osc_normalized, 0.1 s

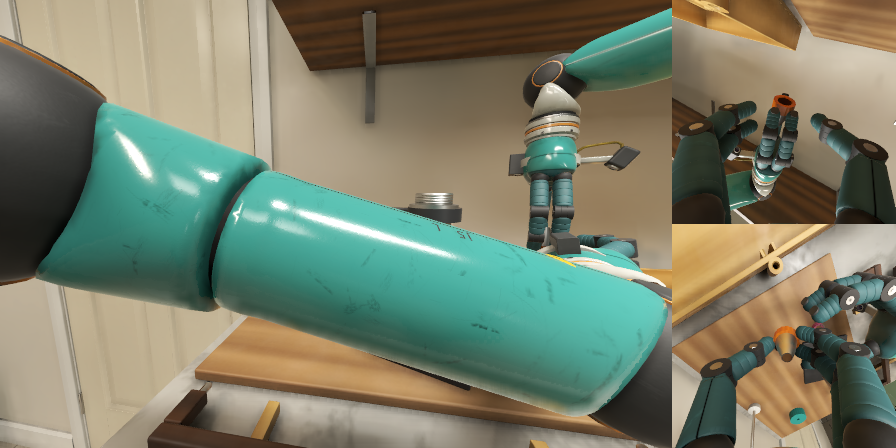R 478 -369 150, -13 11 -98, -70 69 17, 21, tips 0 -19 145, 12 21 146, -12 19 146. L 449 -342 144, 72 -69 0, 68 71 -20, 60, tips 0 39 145, 12 -38 147, -12 -38 147. Base. Head -10 8. Camera 199 -16 225, 98 -17 -14, -17 -99 0

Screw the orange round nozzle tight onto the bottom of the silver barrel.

[0.000, 0.000, 0.000, 0.000, 0.000, 0.000, 0.90, 0.000, 0.000, 0.000, 0.000, 0.000, 0.000, 0.000, 0.000, 0.000, 0.032, -0.031, 0.010, 0.000, 0.000, 0.000, 0.13, 0.000, -0.029, 0.000, 0.000, 0.027, 0.000, 0.000, 0.027, 0.000, 0.000, 0.000, 0.000, 0.000, 0.000]
